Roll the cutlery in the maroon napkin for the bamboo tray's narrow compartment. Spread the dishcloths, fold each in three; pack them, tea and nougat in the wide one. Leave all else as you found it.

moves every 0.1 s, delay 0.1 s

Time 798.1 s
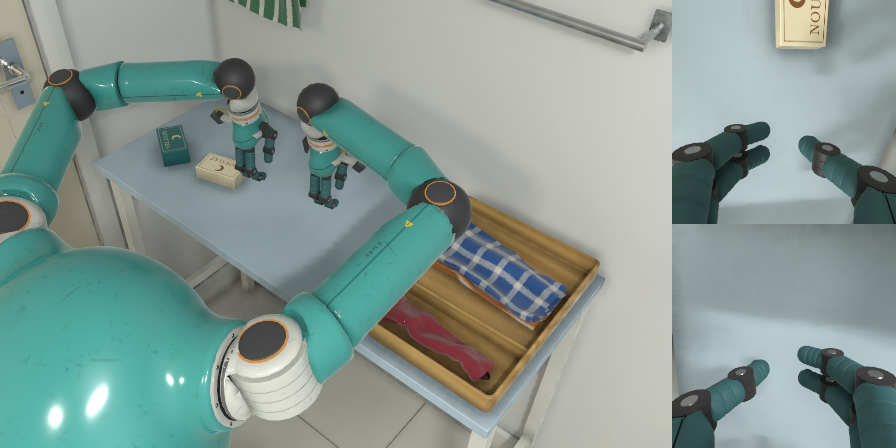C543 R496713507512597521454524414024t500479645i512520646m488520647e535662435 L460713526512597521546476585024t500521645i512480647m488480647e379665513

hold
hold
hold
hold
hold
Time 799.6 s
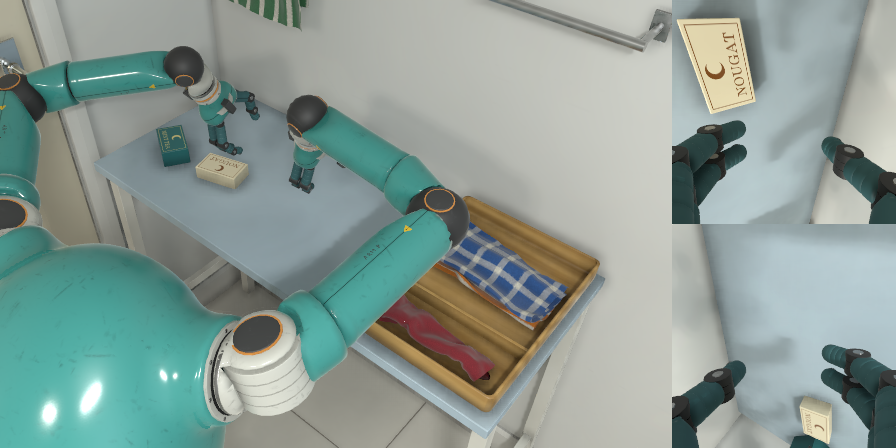C543 R487709523501583555454550426065t500458646i512540646m488540647e536667435 L449707550536585538549448570065t500542645i512459647m488459647e355667512

R492488514514498504500 L487489525509506492500
R492487513514498504500 L487487524509506491500
R493487514514498502500 L489489523509504491500
R494489515514497501500 L491492523509503491500
R495492518514495498500 L494495523510502492500e488502495
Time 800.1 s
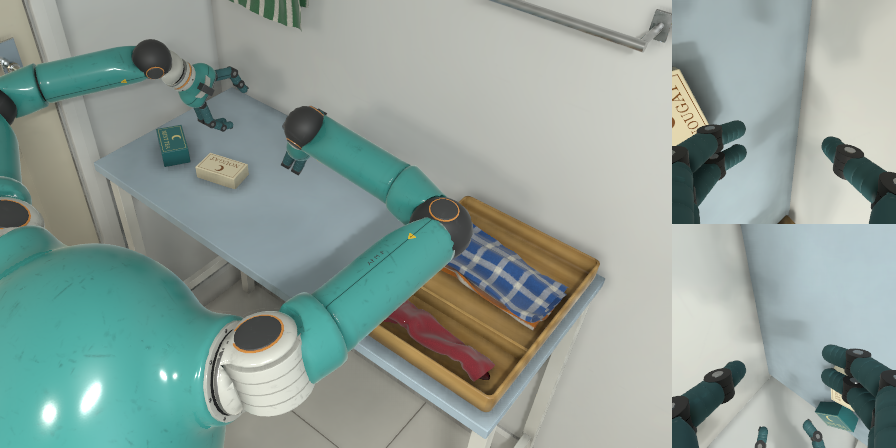C543 R482702532495565576453565440066t500458646i512541646m488541647e538670434 L443701564553571547545429554066t500542645i512459647m488459647e343668508

R496494521513494495500 L495495523510500492500e490502496
R496495521512494494500 L495495522510499491500e490504496
R496494520513494494500 L494494521510500491500
R496494519513494495500e497508503 L493494520510500491500
R495493519513494495500 L492492520511500491500
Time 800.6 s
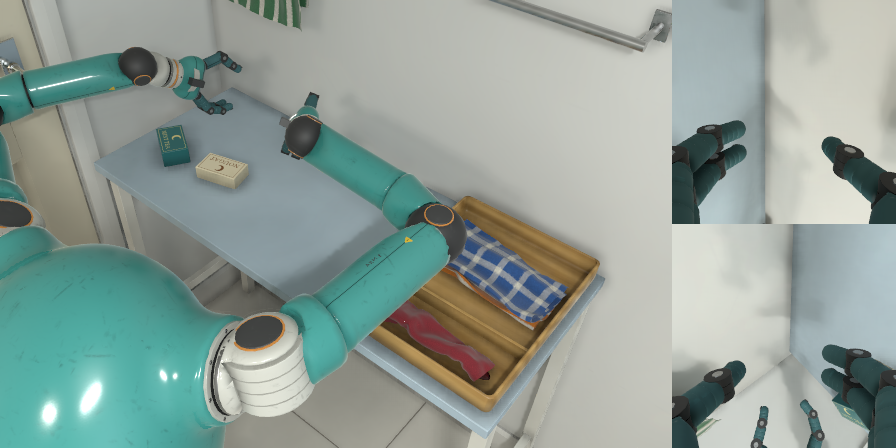C543 R479697543490545589465582454066t500458646i512541646m488541647e536676436 L440697576563551558533414539066t500542645i512459647m488459647e338670506

R494493517512494494500 L492492518511500491500
R493493516512494494500 L491492517510500491500
R493493515513494495500 L490491516510500491500
R493493513513494495500 L491491516510500491500
R494491512512495493500e494518504 L497490515510500492500
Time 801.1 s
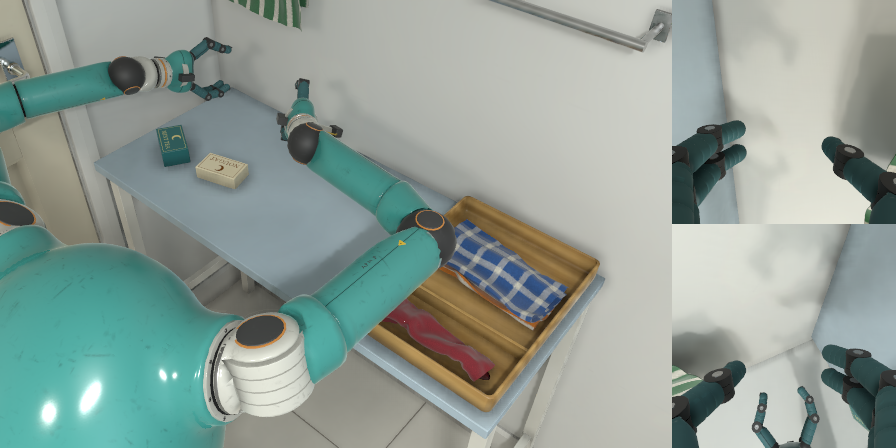C543 R475693553483525595478593472066t500458646i512541646m488541647e533681438 L435692587570527566518404521066t500542645i512459647m488459647e334675504

R495489512512495492500e489536504 L502488515510500492500
R499488512512496492500e484548503 L504488514510500491500
R504487512511498491500e482542502 L503488513510499491500
R504487512511499490500e482532503 L502488512510499491500
R503487511512498490500e483524504 L501487512511500491500
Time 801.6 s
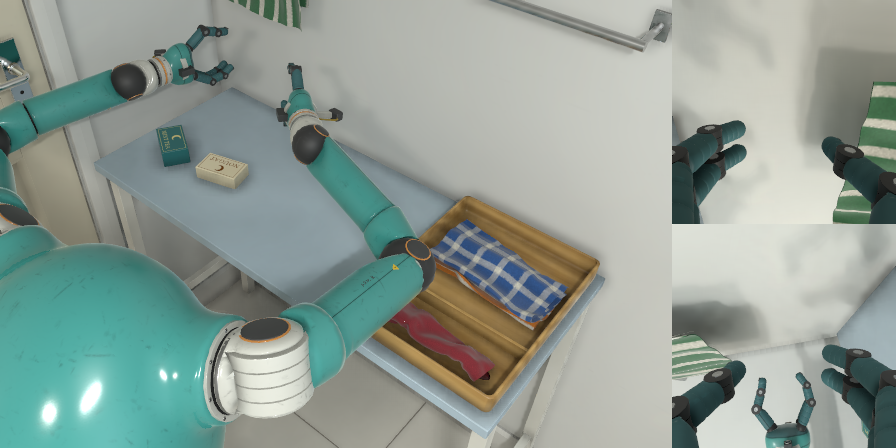C543 R474686559477507597495600492066t500458646i512541646m488541647e527699440 L436685594573503568502400502066t500542645i512459647m488459647e337688505

R503487510512498490500e485517504 L501487511511500491500
R502486509512498491500e487510504 L501488509510499491500
R500486508511498491500e490505504 L499488508510499491500
R500486508511499490500e492501505 L498488507511500491500e518520500
R499487507511499490500e493499505 L498489506510500491500e516513501
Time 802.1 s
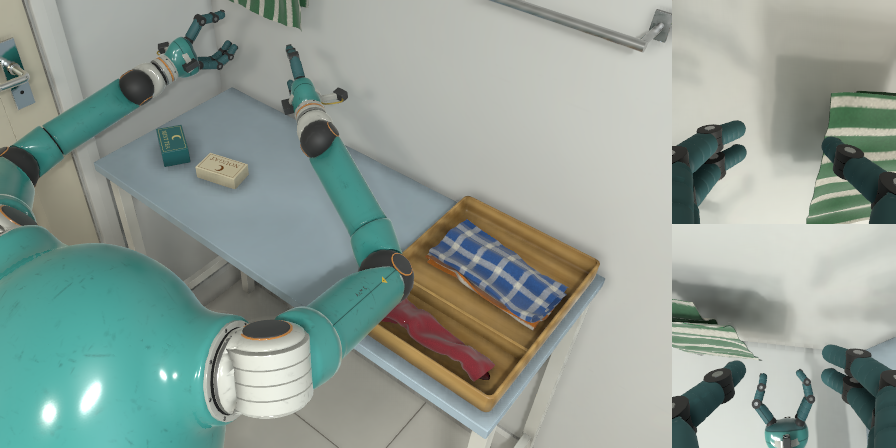C543 R475678565473490596513598514066t500458646i512541646m488541647e519706442 L436677600571478567485403483066t500542645i512459647m488459647e346704506

R498487506511498490500e494497505 L497488505510499491500e515509502
R498488506511497491500 L496489504510500491500e514506502
R498489505511498491500 L496490504510500491500e513502503
R498492504509499492500 L497492502508500493500e510500503
R499494502507499494500 L496494501506500495500e507500502
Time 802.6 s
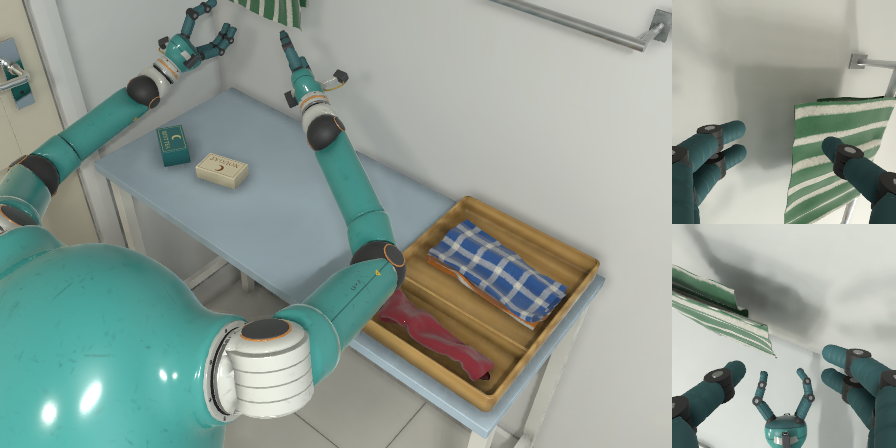C543 R474671568467476591530589534066t500458646i512541646m488541647e516704445 L434671603565454560470411465066t500542645i512459647m488459647e354708507

R499496501 L498496500504500497500e505500501
Le502500501
R500500500
hold
hold
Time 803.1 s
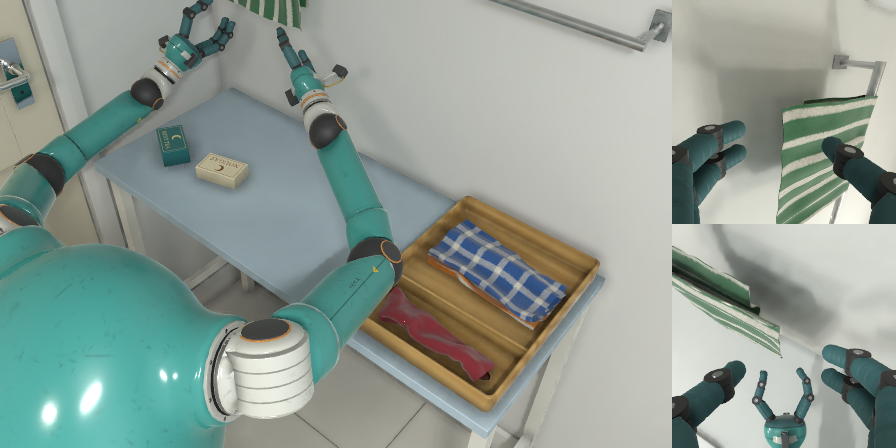C543 R473669569465472589534585540066t500458646i512541646m488541647e516703446 L433669603563447557466415459066t500542645i512459647m488459647e356708507

hold
hold
L500501500
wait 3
R502498503 L502498503
R504495506 L505495506
R506492509 L507492509
R507491511 L508491511
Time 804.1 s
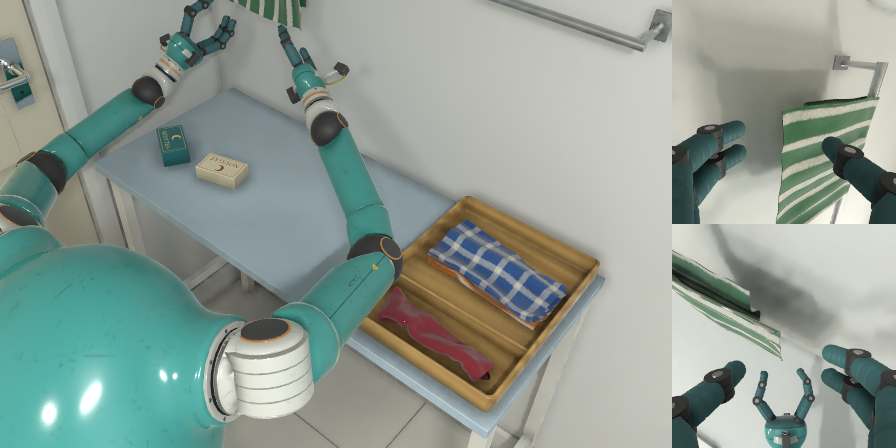C543 R474668570465472589534585540066t500458646i512541646m488541647e515701447 L434668604563447557465415460066t500542645i512459647m488459647e357707508

R507490511e499476507 L509490511
R507490511e498475507 L509491510
R508490511 L509491509
R507492510 L509492508e512487505
R505494507500500500500 L507494506e509488504
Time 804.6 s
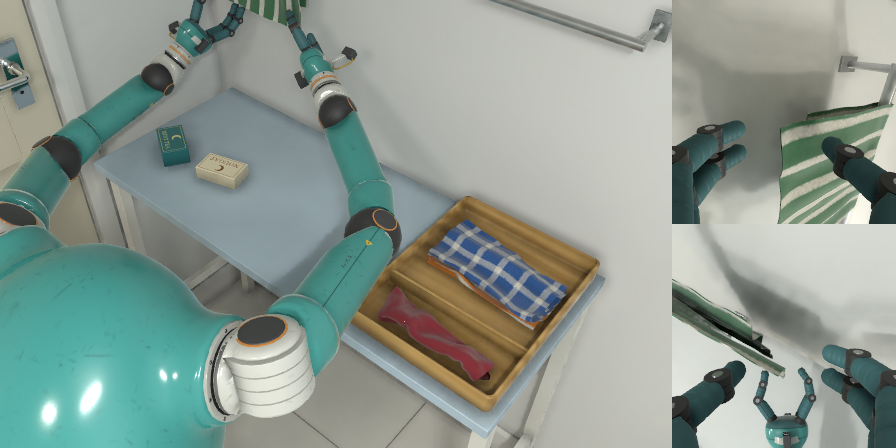C543 R478663576465472589534585540066t500458646i512541646m488541647e514689451 L439663610563447557465415459066t500542645i512459647m488459647e366700511

R503495505 L504495505
hold
R501500501
hold
hold
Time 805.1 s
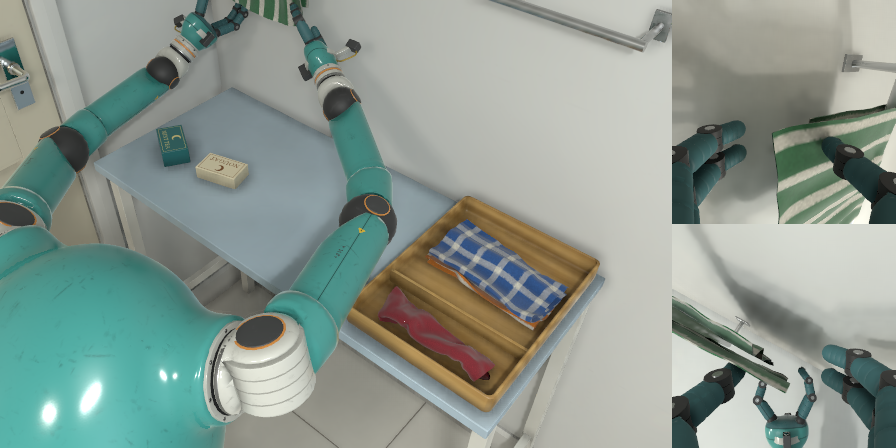C543 R479661578465472589534585540066t500458646i512541646m488541647e512685452 L441661612563447557465415460066t500542645i512459647m488459647e369696513

hold
hold
hold
hold
Rt500501500i500499500m500499500 Lt500499500i500501500m500501500
R500498500t500505500i500495500m500495500 L500498500t500495500i500505500m500505500
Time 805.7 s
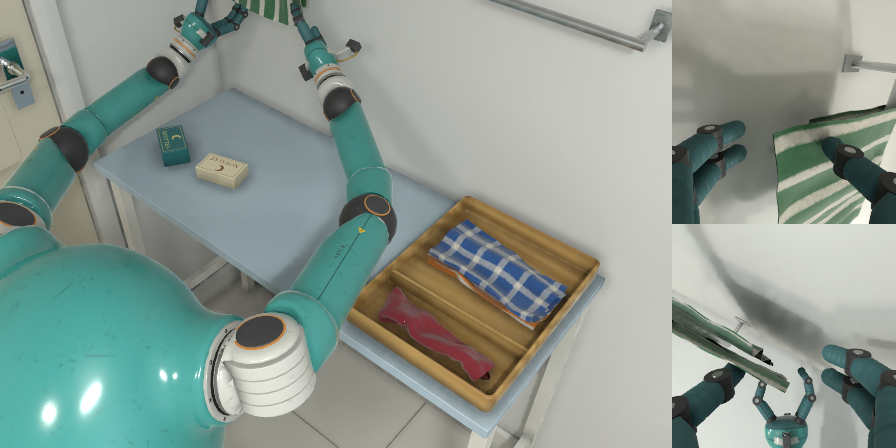C543 R480661578465472589534585540066t500458646i512541646m488541647e512685452 L441661612563447557465415460066t500542645i512459647m488459647e369696513

R500497499e502495501 L499497500
R499496499t500505500i500495500m500495500e502495500 L499496499t500495500i500505500m500505500
R499496499t500505500i500495500m500495500e502496500 L499497499t500495500i500505500m500505500
R499497499t500505500i500495500m500495500 L500497500499499500500t500495500i500505500m500505500
R500497499t500505500i500495500m500495500 L500497500t500495500i500505500m500505500
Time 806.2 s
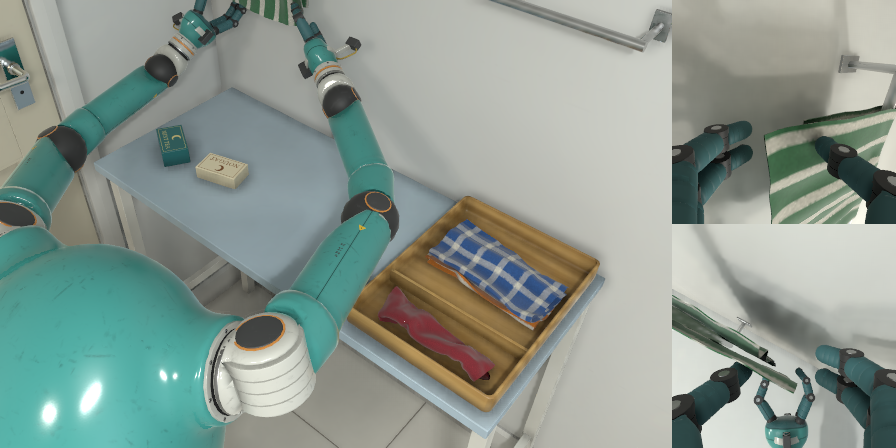C543 R479659578465472589535585540053t500465646i512534646m488534647e513683452 L440659612563447557466415460053t500535646i512465647m488466647e368696513

Rt500505500i500495500m500494500 L500498499500500500500t500495500i500505500m500505500
R500499500t500505500i500495500m500494499 Lt500495500i500505500m500506500
Rt500505500i500495500m500494499 Lt500495500i500505500m500506500
Rt500505500i500495500m500494500 Lt500495500i500505500m500506500
Rt500505500i500495500 Lt500495500i500505500m500506500
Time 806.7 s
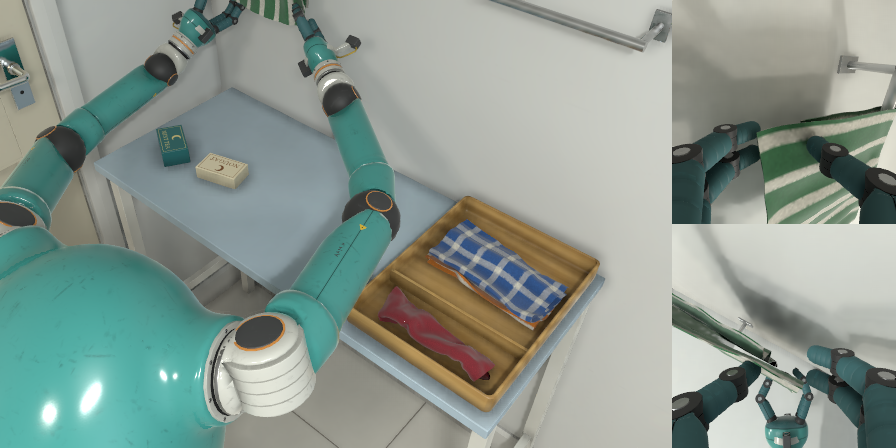C543 R479658578465472589535585540038t500472646i512527646m488526646e513682452 L440659611562448558466415460038t500528646i512473647m488474647e368696513

Rt500505500i500495500m500496500 Lt500495500i500505500m500506500
Rt500505500i500495500m500495500 Lt500495500i500505500m500506500
Rt500505500i500495500m500495500 Lt500495500i500505500m500506500
Rt500505500i500495500m500495500 Lt500495500i500505500m500506500
Rt500505500i500495500m500495500 Lt500495500i500505500m500506500
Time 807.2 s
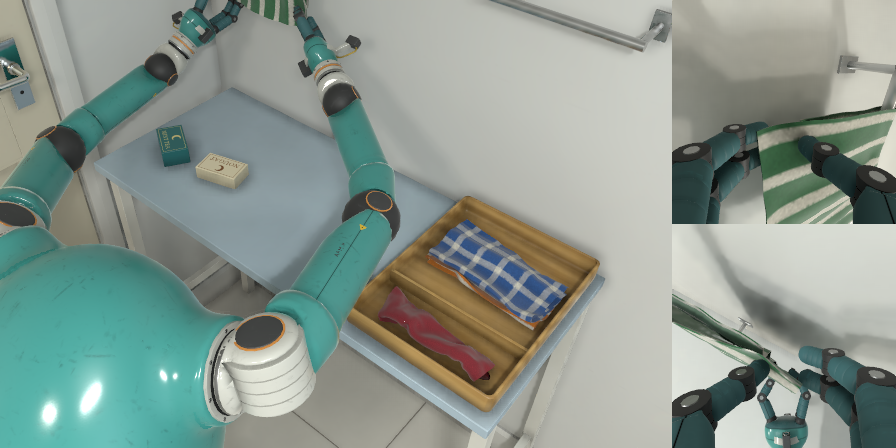C543 R479658578465472589535585540023t500480646i512520646m488519647e513682452 L440659611562447558466415460022t500520646i512480647m488482647e368696513

Rt500505500i500495500m500495500 Lt500495500i500505500m500506500
Rt500505500i500495500m500495500 Lt500495500i500505500m500506500
Rt500505500i500495500m500495500 Lt500495500i500505500m500506500
Rt500505500i500495500m500495500 Lt500495500i500505500m500506500
Rt500505500i500495500m500495500 Lt500495500i500505500m500506500
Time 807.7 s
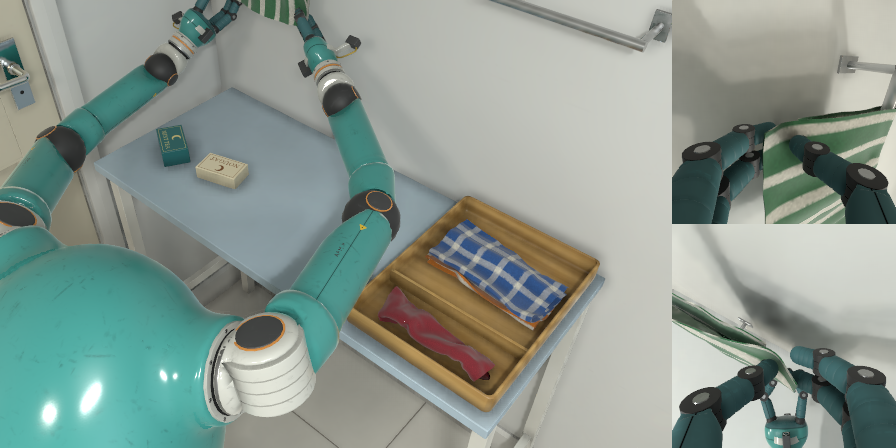C543 R479658578465472589535585540009t500487646i512513646m488512647e513682452 L440659611562447558466415460007t500513646i512487647m488491647e368696513

Rt500505500i500495500m500494500 Lt500495500i500505500m500506499
Rt500505500i500495500m500494500 Lt500495500i500505500m500507499
Rt500505500i500495500m500494500 Lt500495500i500506500
Rt500506500i500495500m500494500 Lt500494499i500506499
Rt500505499i500494499m500493499 Lt500497499i500506500
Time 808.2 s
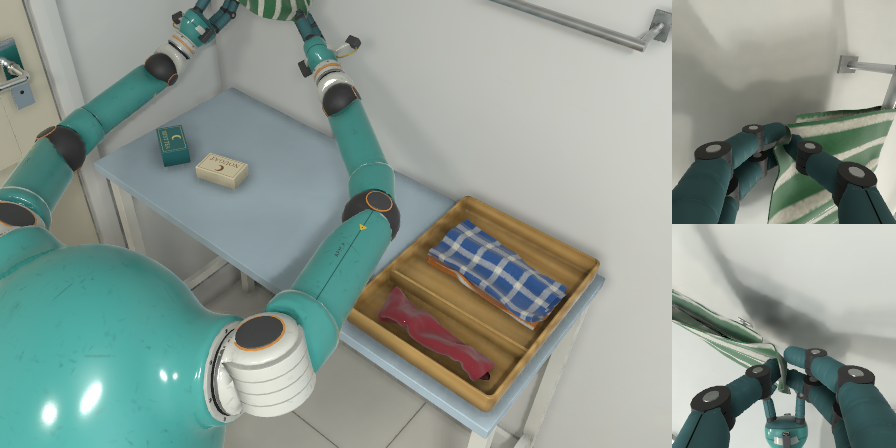C543 R479658578465472589535585540000t500492647i512508647m488507648e513682452 L440659611562447558466415460000t500508647i512494647m488495648e368696513

Rt500502498i500492499 Lt500496498i500502499
Rt500509496i500493497m500492496 Lt500489495i500507497m500510496
Rt500516493i500489495m500488494 Lt500483491i500511494m500514493
Rt500522489i500486492m500485492 Lt500480490i500513493m500516492
Rt500521489m500484492
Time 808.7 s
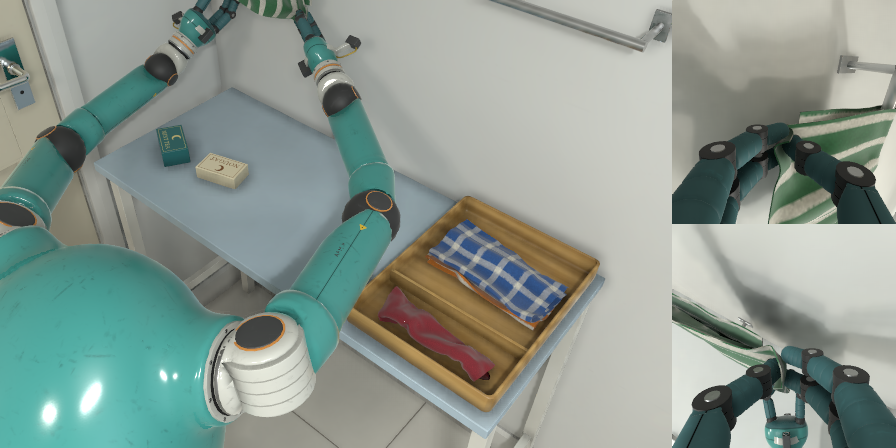C543 R479658578465472589535585540000t500492647i512506648m488504648e513682452 L440659611562447558466415460000t500507646i512497646m488496648e368696513

hold
Lt500483491
hold
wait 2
R495498495499500501500 L496497496499500501500
R490495490498500503500 L491494491497500502500
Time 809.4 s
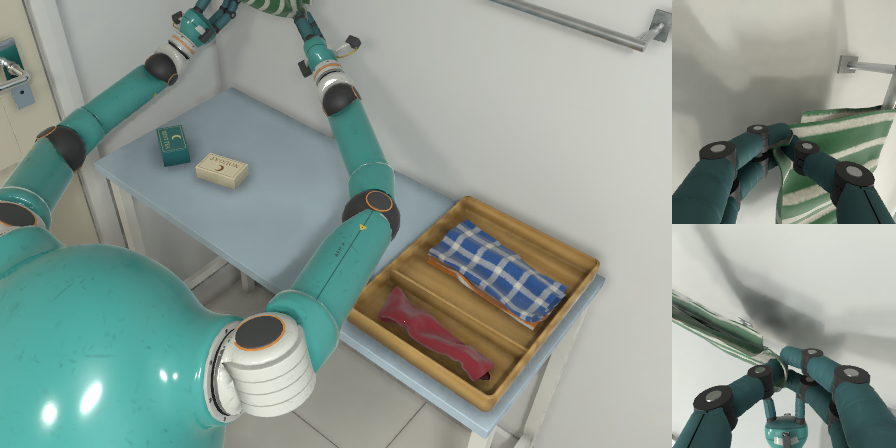C543 R479658578465472589534585540000t500493646i512505647m488504648e513682452 L440659611562447558466415460000t500506646i512497646m488496648e368696513

R486492485496501504500 L486492485496500504500
R484490481495501505500 L485490481495501505500
R485489479494501506500 L486489480494501506500
R487489479493502506500 L487488479493501506500
R489489479493502507500 L489488478492501507500
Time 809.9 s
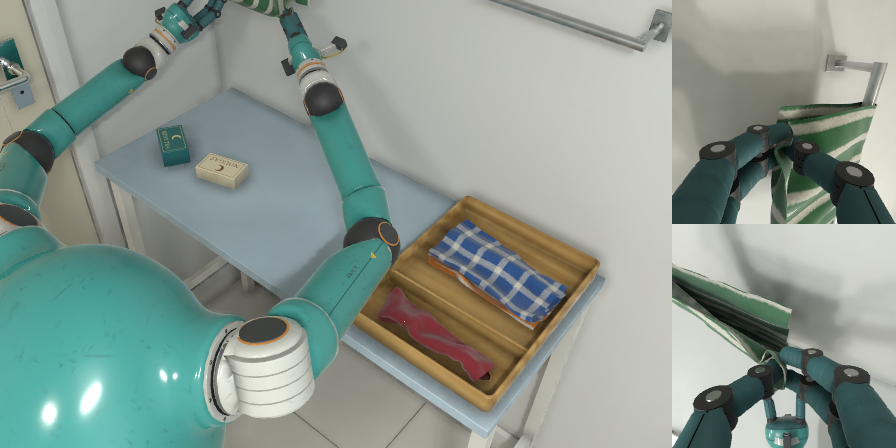C543 R472654569468477592528590532000t500493646i512505647m488504647e513697449 L434654603566458562472410467000t500506646i512497646m488496648e351696509

R491488479493502508500 L490488478492501507500
R492488478493502507500 L491488478492501507500
R491489477492502507500 L492488478492502507500i500511495
R492490477492502507500 L494488477493502507500e475471490
R493489477492502507500 L495489476492501507500e477470489
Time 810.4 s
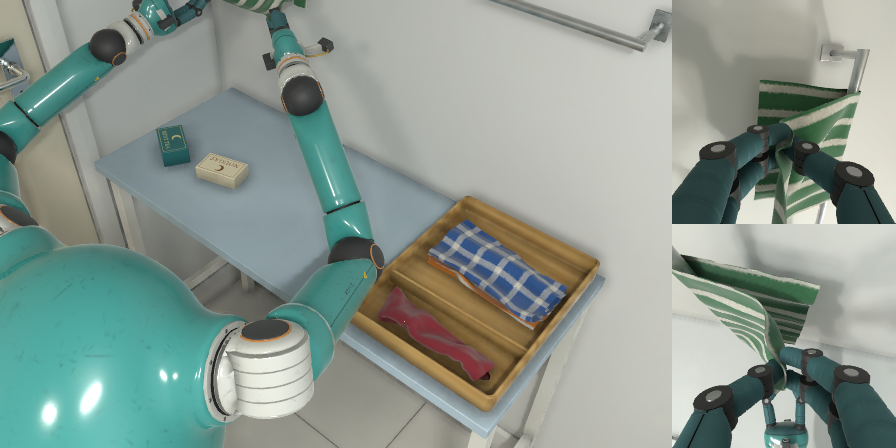C543 R468648557475486596516597518000t500494646i512505647m488504647e507705449 L429648591572476565484403482000t500506646i512497646m488496648e337689505

R495490478492502508500 L495489476492501507500e479470488
R495491478493503507500 L495490477492501507500
R495492477492503506500 L496492477492502507500
R495493477492503507500 L496493477492502507500
R496493478492503506500 L497493478492502507500
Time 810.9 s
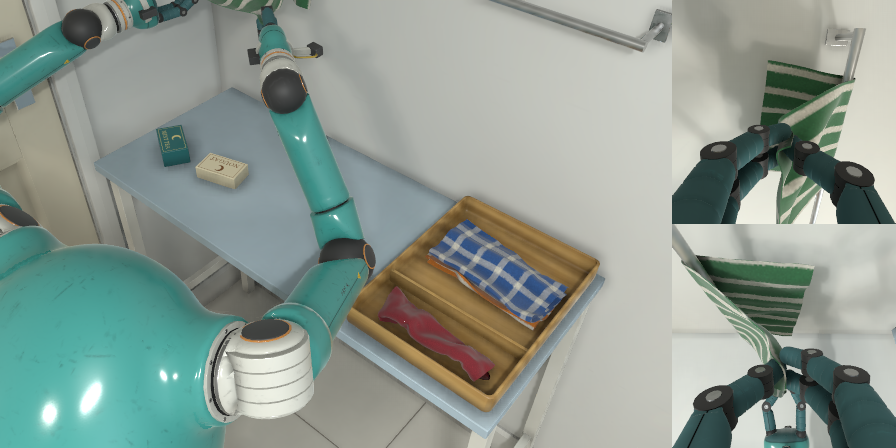C543 R465643544480498598503600503000t500494646i512505647m488503647e504705451 L426643578575496566497400497000t500506646i512498646m488496648e326674499

R497493478491503505500e503486503 L498493477492503506500
R498494477491503506500e510480502 L498493477491503506500
R499494476491504506500e512479502 L499493477491503506500
R499494476491504505500e512477502 L500494476492503506500
R499494477491503505500e512476501 L500494476492503506500
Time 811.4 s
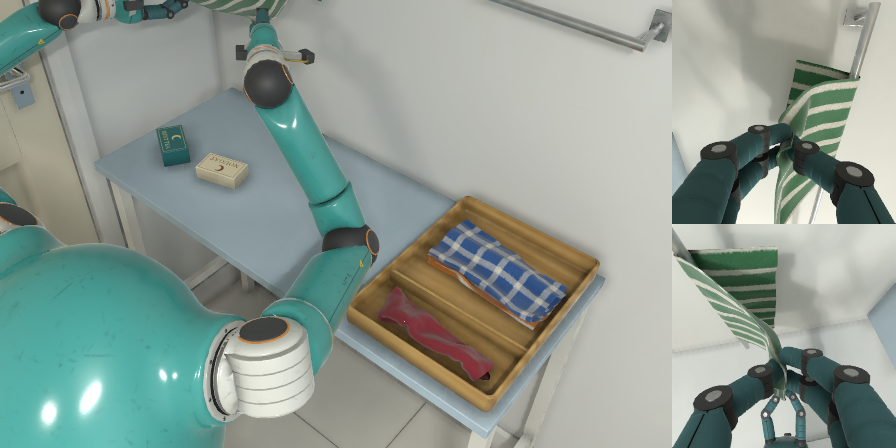C543 R464640531486511598490599487000t500494646i512504646m488503647e506697452 L424640565577515562509401513000t500506646i512498646m488496647e322664494

R500494476491503506500e512475500 L500493476492503507500
R501494476491504506500e510475500 L501494475491503507500
R502494476491504506500e510475499 L502495475491503506500
R502495475491503506500m500486493e509476498 L503495476492503506500
R503496475491503505500e509476497 L504496475492503506500
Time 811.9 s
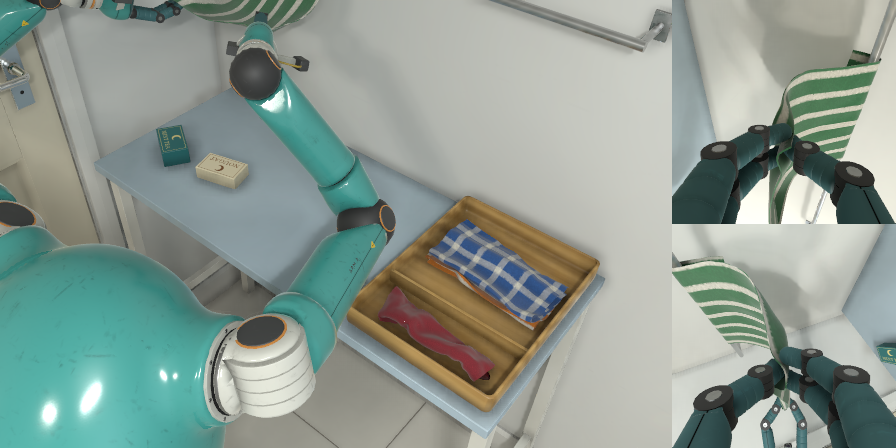C543 R464637518491526596478594473000t500494646i512504646m488503647e512684452 L424637551577534554522406528000t500506646i512498646m488497647e324661495

R504496475492503505500e511476495 L504496475491502506500
R504496475491503506500t500519490e511475494 L505497475491502506500
R505496476491503506500e509476494 L506497476492503506500
R505497477492503505500e508480494 L506497477492503506500
R505499480493503505500e509483493 L505498480493502505500
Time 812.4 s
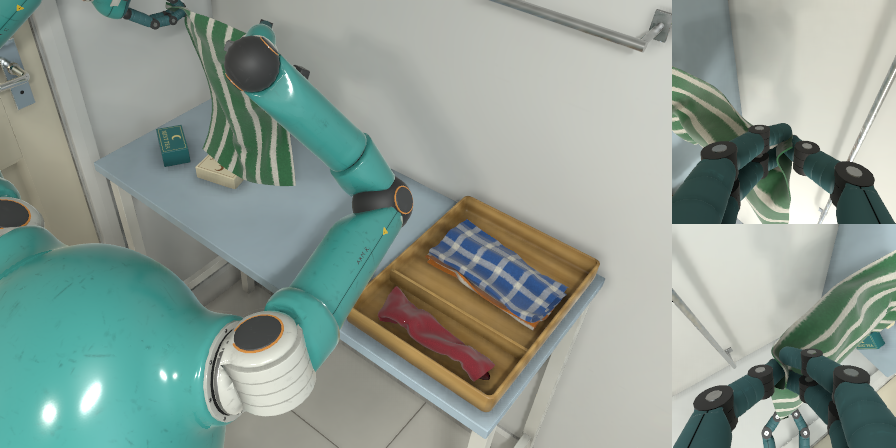C543 R466636504493540591467585460000t500494646i512504646m488503647e518671449 L427636537575550544533415540000t500506646i512498646m488497647e331658499

R504499484494502504500e508484493 L504499484495502504500
R503499489496502502500e505488495 L503500489496501503500
R501499494498501501500e503493497 L502499494
hold
hold
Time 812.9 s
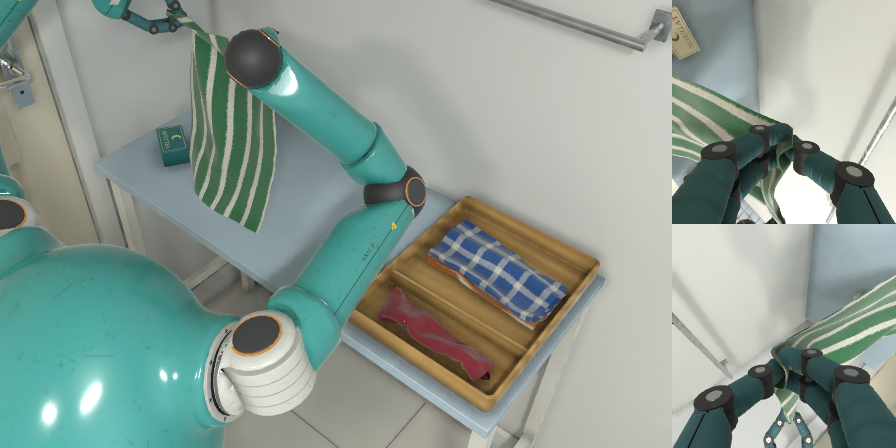C543 R468636496494548588460579454000t500494646i512504646m488503647e521664446 L429635529572558537540421547000t500506646i512498646m488497647e337656502

L499500501500501500500
hold
hold
hold
hold
